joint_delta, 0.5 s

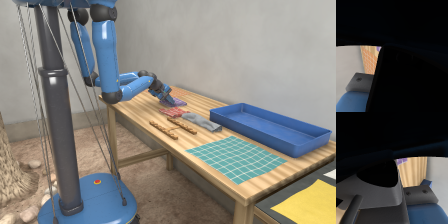R joints -25 -3 104 -20 -61 -57, 540 -70 33, 69 0 -72, 72 -8 69, 3. L joints -30 1 99 -22 -61 -61, 550 28 33, 70 -4 -71, -71 6 -70, 4. Torso joints 670. Base. Camera -301 -1316 478, 52 79 -32, 84 -54 1

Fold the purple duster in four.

R490483498484520519502 L489482498480525523502 B500500500
